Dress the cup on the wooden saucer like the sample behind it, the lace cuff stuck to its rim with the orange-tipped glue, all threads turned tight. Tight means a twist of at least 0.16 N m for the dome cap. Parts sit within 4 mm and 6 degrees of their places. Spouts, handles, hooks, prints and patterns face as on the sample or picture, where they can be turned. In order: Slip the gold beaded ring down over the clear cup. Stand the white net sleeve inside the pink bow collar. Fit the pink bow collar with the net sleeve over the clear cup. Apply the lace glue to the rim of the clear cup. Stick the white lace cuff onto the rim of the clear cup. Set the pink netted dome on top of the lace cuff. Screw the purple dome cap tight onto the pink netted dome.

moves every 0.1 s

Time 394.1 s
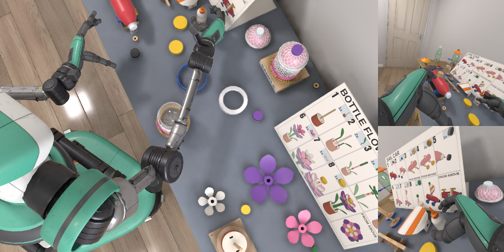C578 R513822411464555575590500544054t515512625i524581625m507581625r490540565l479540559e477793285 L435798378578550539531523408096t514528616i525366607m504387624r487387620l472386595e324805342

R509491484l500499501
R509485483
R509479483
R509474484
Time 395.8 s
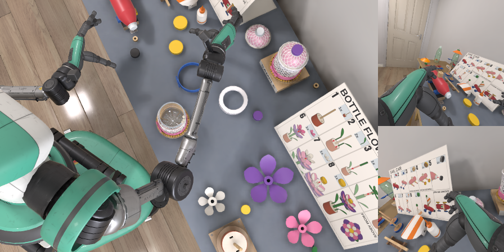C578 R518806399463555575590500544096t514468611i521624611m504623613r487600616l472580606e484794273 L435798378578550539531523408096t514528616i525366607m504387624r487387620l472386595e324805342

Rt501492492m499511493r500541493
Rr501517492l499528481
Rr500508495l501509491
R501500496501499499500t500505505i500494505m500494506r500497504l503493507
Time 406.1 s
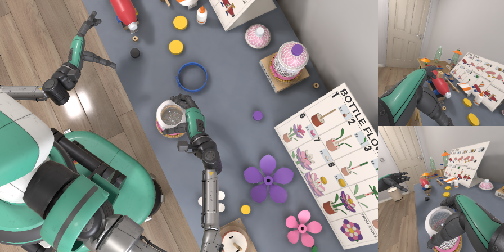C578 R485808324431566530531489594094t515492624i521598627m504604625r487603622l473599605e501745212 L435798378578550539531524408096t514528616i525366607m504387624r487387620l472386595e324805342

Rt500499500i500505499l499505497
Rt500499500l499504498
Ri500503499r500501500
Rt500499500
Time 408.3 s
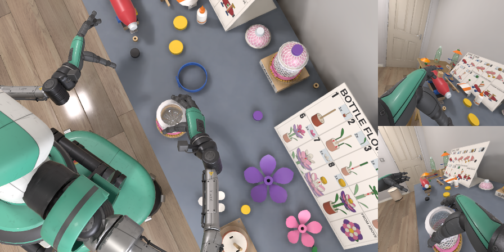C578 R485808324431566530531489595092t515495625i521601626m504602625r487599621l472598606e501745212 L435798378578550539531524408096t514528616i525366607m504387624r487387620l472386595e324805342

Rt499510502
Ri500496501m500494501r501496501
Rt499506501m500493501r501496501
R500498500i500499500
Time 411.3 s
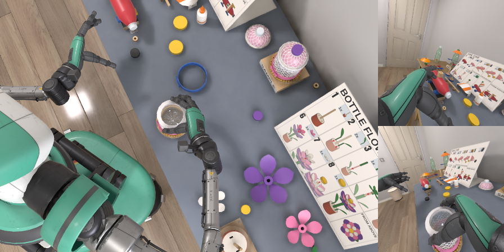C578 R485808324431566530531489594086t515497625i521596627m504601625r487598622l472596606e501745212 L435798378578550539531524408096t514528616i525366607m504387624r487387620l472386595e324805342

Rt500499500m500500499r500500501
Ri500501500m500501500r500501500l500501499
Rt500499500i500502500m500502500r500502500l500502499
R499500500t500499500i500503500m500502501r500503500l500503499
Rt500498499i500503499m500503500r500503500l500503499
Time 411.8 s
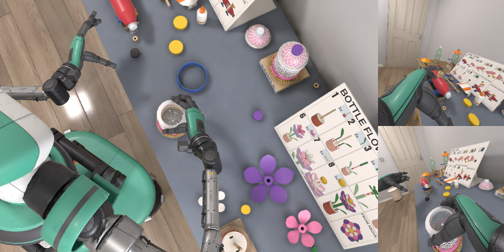C578 R484808324431566530531489594092t515494625i521598627m504604626r487601622l472599605e501745212 L435798378578550539531524408096t514528616i525366607m504387624r487387620l472386595e324805342

Rt500494498i500505498m500504499r500506499l500505497
Rt500494498i500507498m500503499r500506499l500505497
Rt500495499i500509497
Rt500497499
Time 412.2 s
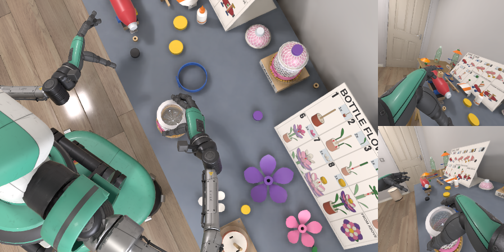C578 R484808324431566530531489594096t515488623i521603625m504607625r487608621l472602604e501745212 L435798378578550539531524408096t514528616i525366607m504387624r487387620l472386595e324805342

hold
Rl500503498
hold
hold
hold
Rl499503498
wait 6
R500499500
R500497500
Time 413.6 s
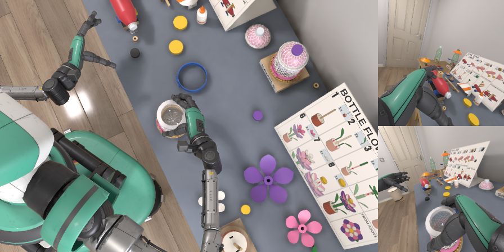C578 R484808324431566530531489594096t515487622i521603625m504607625r487608621l473602603e501745212 L435798378578550539531524408096t514528616i525366607m504387624r487387620l472386595e324805342

R500494500
R500492500
R500492500
R500493500
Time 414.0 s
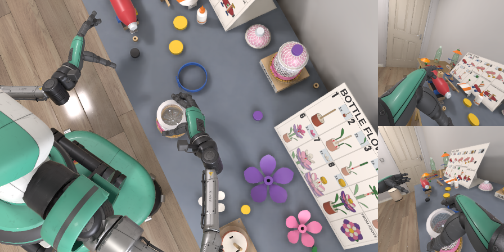C578 R484806324431566530531489594096t515487622i521603625m504607625r487608621l473602603e500745210 L435798378578550539531524408096t514528616i525366607m504387624r487387620l472386595e324805342

R500495500
hold
hold
hold
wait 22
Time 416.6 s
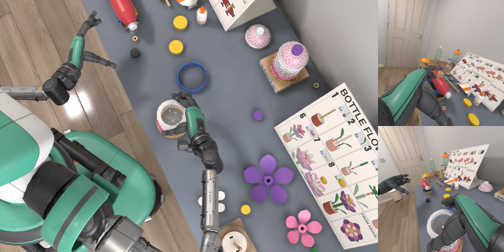C578 R485804324431566530531489594096t515487622i521605625m504607625r487608621l472604603e500745210 L435798378578550539531524408096t514528616i525366607m504387624r487387620l472386595e324805342

hold
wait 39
R500501500
R500503500
R500506500
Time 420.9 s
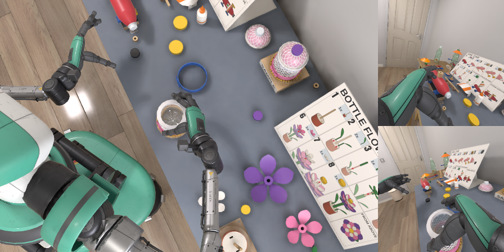C578 R485805324431566530531489594096t515487622i521605625m504607625r487608621l472604602e500745210 L435798378578550539531524408096t514528616i525366607m504387624r487387620l472386595e324805342

R500507500
R499506500
R499505500
hold
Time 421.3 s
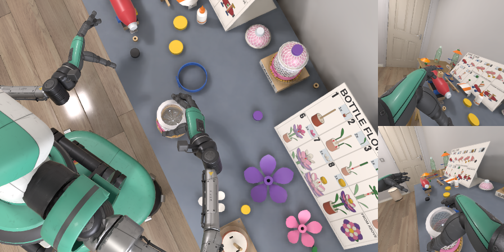C578 R484808324431566530531489595096t515487622i521605625m504607625r487608621l472604602e501745211 L435798378578550539531524408096t514528616i525366607m504387624r487387620l472386595e324805342

hold
hold
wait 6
Rt500512502i500494501m500495501r500494500l500495503
Ri500489501m500489501r500489500l500492504
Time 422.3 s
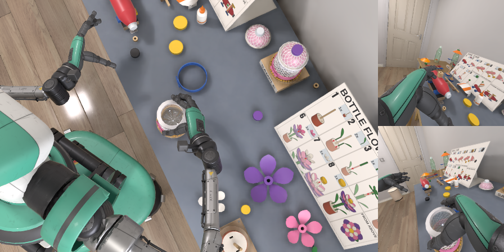C578 R484808324431566530531489594093t515494624i521600626m504604625r487604621l472601604e501745212 L435798378578550539531524408096t514528616i525366607m504387624r487387620l472386595e324805342

Rm500489500r500489500l500496502
Rt500504501i500504499m500501500r500497500
Rt500509501i500505500m500502500
Rt500514502i500500501m500500501
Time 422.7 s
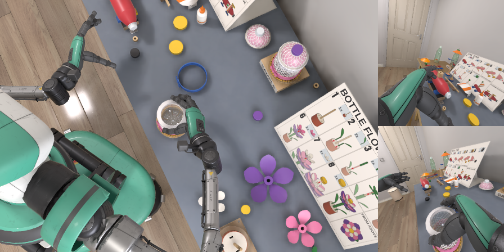C578 R484808324431566530531489594087t515499625i521600626m504603625r487599621l472599605e501745212 L435798378578550539531524408096t514528616i525366607m504387624r487387620l472386595e324805342

Rt500511501m501497500r500498501
Ri500496501m501493501r501495501l500499501
Rt499508500r501495501
hold
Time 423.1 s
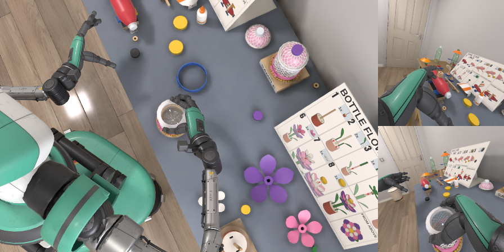C578 R484808324431566530531489594083t515500625i521595627m504603626r488600621l472597606e501745212 L435798378578550539531524408096t514528616i525366607m504387624r487387620l472386595e324805342

Rm500494500
R500498500
hold
R500497500
R500496500
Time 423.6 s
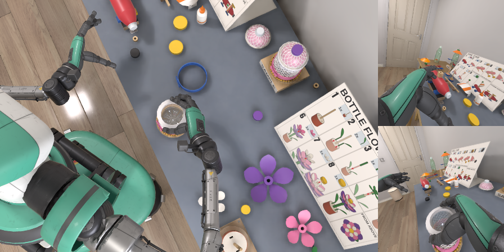C578 R484807324431566530531489595083t515500624i521595627m503603625r488599621l472596606e501745211 L435798378578550539531524408096t514528616i525366607m504387624r487387620l472386595e324805342

hold
R500498500
hold
hold
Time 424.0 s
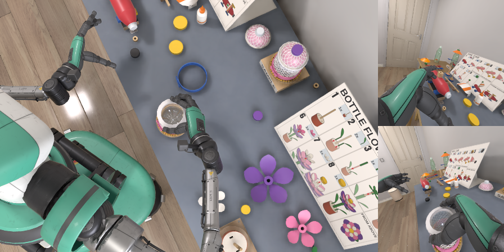C578 R485806324431566530531489594083t515500624i521595627m503603625r488599621l472596606e501745211 L435798378578550539531524408096t514528616i525366607m504387624r487387620l472386595e324805342

hold
hold
R500501499
R500502499
R500503500
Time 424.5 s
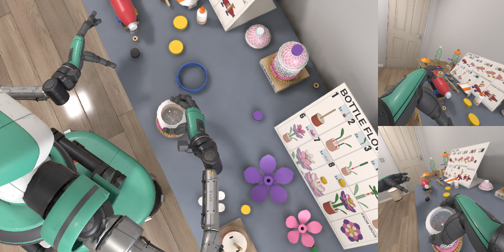C578 R485807324431566530531489594083t515500624i521595627m503603625r488599621l472596606e501745211 L435798378578550539531524408096t514528616i525366607m504387624r487387620l472386595e324805342

hold
R500501500
R500501500
hold
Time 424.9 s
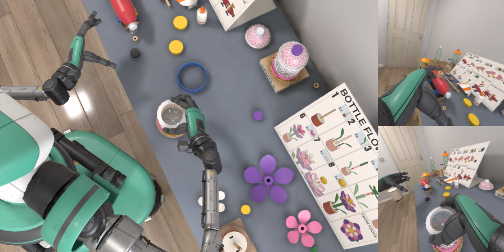C578 R484808324431566530531489595083t515500624i521595627m503603625r488600621l472596606e501745211 L435798378578550539531524408096t514528616i525366607m504387624r487387620l472386595e324805342

Rt498509501m502494501r500497501
hold
Rt498507501m501496501
Rt500502500m499498500r500499500l500501500
Rt501500500i500501500m499500500r500500499
Rt501499500i500502500m499501500r500501500
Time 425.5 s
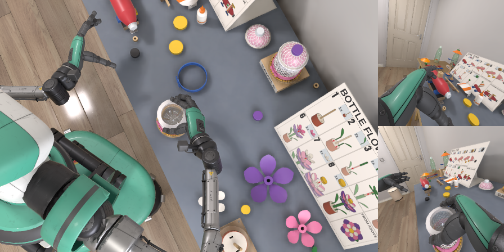C578 R485808324431566530531489594086t515499624i521596627m504604625r488600621l472597606e501745212 L435798378578550539531524408096t514528616i525366607m504387624r487387620l472386595e324805342

Rt500498500i500502500m500502500r500502500l500502499
Rt500498500i500502499m500503500r500503500l500502499
Rt500494500i500507498m500505498r500505500l500505497
Rt500490498i500510496m500505497r500506500l500507496
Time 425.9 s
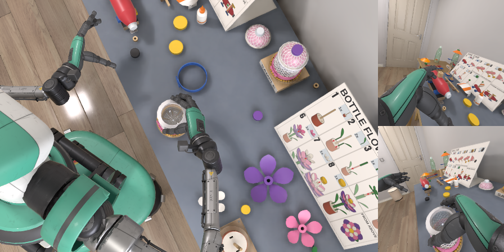C578 R485808324431566530531489594096t515493624i521601626m503608624r487605621l472601604e501745212 L435798378578550539531524408096t514528616i525366607m504387624r487387620l472386595e324805342

Ri500508497m500502499
Ri500504499m500499501
hold
Rt500499500
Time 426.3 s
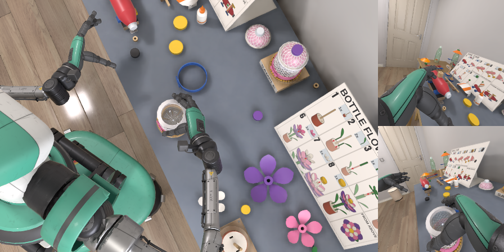C578 R485808324431566530531489594096t515487623i521607624m503608625r487608621l472605602e501745212 L435798378578550539531524408096t514528616i525366607m504387624r487387620l472386595e324805342

hold
hold
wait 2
R500499500
R500496499
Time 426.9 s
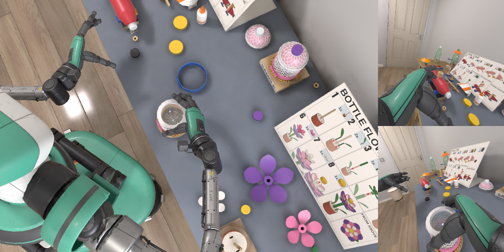C578 R485808324431566530531489594096t515487623i521607624m503608625r487608621l472605602e501745212 L435798378578550539531524408096t514528616i525366607m504387624r487387620l472386595e324805342

R502491499
R506486497
R510483496
R512483495
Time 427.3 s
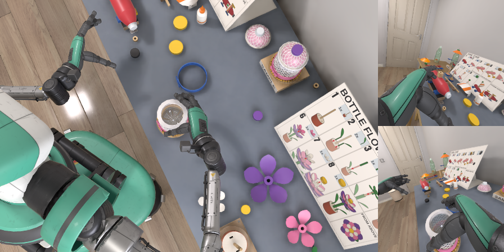C578 R487803323431566530531489594096t515487623i521607624m503608625r487608621l472605602e499745209 L435798378578550539531524408096t514528616i525366607m504387624r487387620l472386595e324805342

R512487495
R508493497
R503497499
hold
